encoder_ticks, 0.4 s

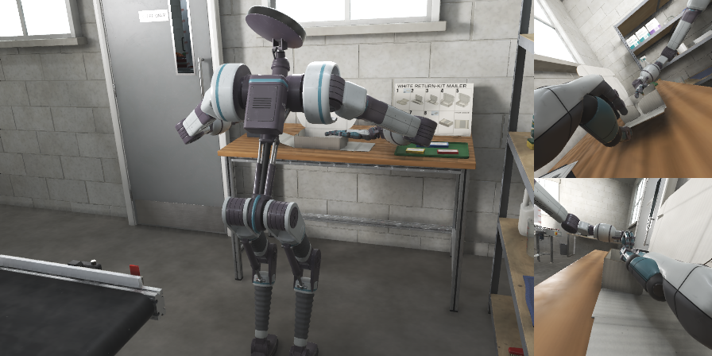R joints 81 46 -66 80 138 -62 -65, 704 -129 805, -29 54 -79, 29 84 47, 36, tips 74 127 91, 38 178 119, 7 190 125. L joints 72 48 -40 71 139 -76 -87, 766 276 890, 6 -69 -73, -6 72 -69, 28, tips 22 -34 153, 29 -82 155, 6 -82 154. Torso joints 414. Base. Camera -1723 -639 1519, 88 34 -33, 34 -94 -5
2969,2575,1292,2953,3617,1342,1304,36,74,127,91,38,178,119,7,190,125,2868,2596,1595,2854,3628,1181,1056,28,22,-34,153,29,-82,155,6,-82,154,414,0,0,2048

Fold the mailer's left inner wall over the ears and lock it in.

2965,2572,1290,2950,3615,1343,1300,36,72,128,93,38,178,119,7,189,126,2861,2587,1596,2845,3622,1180,1046,28,22,-34,153,29,-83,155,6,-83,154,414,0,0,2048
